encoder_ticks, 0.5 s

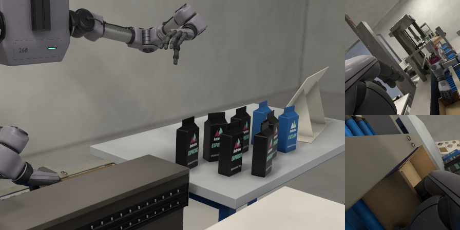R joints 24 16 72 62 -91 -105, 537 -256 749, 27 18 -94, -16 98 15, 8, tips 15 34 124, 21 58 125, 5 56 125, -12 55 121, -30 56 109. L joints 23 73 106 138 -72 -53, 451 331 1154, 15 -55 -82, -21 80 -57, 96, tips 15 12 123, 26 -106 124, 5 -106 125, -16 -106 122, -40 -102 103. Torso joints 426. Base. Camera 1641 -954 1354, -65 72 -24, 74 68 3
2323,2227,2873,2758,1010,856,8,15,34,124,21,58,125,5,56,125,-12,55,121,-30,56,109,2312,2876,3249,3617,1224,1444,96,15,12,123,26,-106,124,5,-106,125,-16,-106,122,-40,-102,103,426,0,0,2048

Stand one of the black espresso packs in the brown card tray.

2323,2228,2872,2759,1010,856,30,15,24,124,22,68,125,5,69,125,-13,69,121,-33,70,109,2312,2876,3249,3617,1224,1444,96,16,12,123,26,-105,125,5,-106,125,-16,-107,122,-40,-102,103,427,0,0,2048
